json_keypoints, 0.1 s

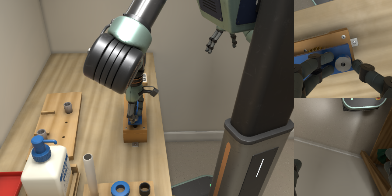R 395 -212 188, 0 0 -100, 0 100 0, 126, tips 0 -75 146, 12 74 147, -12 74 147. L 145 329 117, 0 0 -100, -80 60 0, 27, tips 0 23 146, 12 -22 146, -12 -21 147. Base. Camera -568 579 751, 74 -31 -59, -38 -93 1
{"right": {"points": [395.3, -211.4, 307.9, 395.1, -284.6, 188.0, 395.1, -138.5, 187.8], "thumb": [0.0, -74.9, 145.6], "index": [11.5, 73.7, 146.7], "middle": [-11.5, 73.7, 146.7]}, "left": {"points": [145.1, 328.7, 236.8, 126.2, 343.3, 116.8, 164.1, 314.9, 116.8], "thumb": [0.0, 22.7, 145.7], "index": [11.5, -22.2, 146.4], "middle": [-11.5, -21.4, 146.8]}, "base": [0.0, 0.0, 0.000]}

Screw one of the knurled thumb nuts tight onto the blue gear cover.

{"right": {"points": [395.5, -211.1, 307.9, 395.1, -284.3, 188.0, 395.1, -138.2, 187.8], "index": [11.5, 73.6, 146.8], "middle": [-11.5, 73.6, 146.8]}, "left": {"points": [144.4, 328.0, 236.7, 121.5, 331.5, 116.6, 168.8, 326.2, 116.9], "thumb": [0.0, 22.8, 145.7], "index": [11.5, -22.5, 146.5], "middle": [-11.5, -21.5, 146.7]}, "base": [-0.1, 0.0, 0.000]}
